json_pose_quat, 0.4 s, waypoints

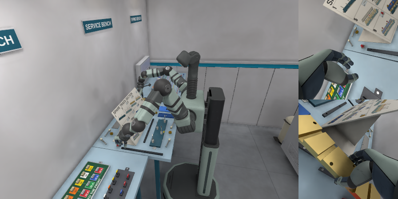R 530 -308 85, -6 -13 -99, 19 97 -14, 51, tips 14 9 105, 16 73 105, 3 73 105, -11 72 102. L 429 369 150, 0 0 -100, -90 44 0, 22, tips 12 -22 104, 20 -57 105, 5 -57 105, -9 -34 55. Base. Camera 54 1007 842, 25 -84 -48, -97 -26 -6
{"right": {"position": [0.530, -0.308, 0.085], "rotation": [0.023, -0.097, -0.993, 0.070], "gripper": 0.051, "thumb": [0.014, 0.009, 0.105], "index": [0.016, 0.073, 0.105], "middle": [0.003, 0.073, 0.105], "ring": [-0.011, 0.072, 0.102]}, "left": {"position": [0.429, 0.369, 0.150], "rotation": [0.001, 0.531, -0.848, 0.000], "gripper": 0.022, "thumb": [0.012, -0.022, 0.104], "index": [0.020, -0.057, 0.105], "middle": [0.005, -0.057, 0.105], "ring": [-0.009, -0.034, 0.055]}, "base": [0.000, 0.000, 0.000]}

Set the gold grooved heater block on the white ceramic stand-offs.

{"right": {"position": [0.442, -0.313, 0.118], "rotation": [0.031, -0.267, -0.962, 0.054], "gripper": 0.036, "thumb": [0.016, 0.051, 0.090], "index": [0.017, 0.045, 0.100], "middle": [0.003, 0.058, 0.102], "ring": [-0.010, 0.066, 0.102]}, "left": {"rotation": [0.000, 0.530, -0.848, 0.000], "gripper": 0.023}, "base": [-0.001, 0.000, 0.000]}
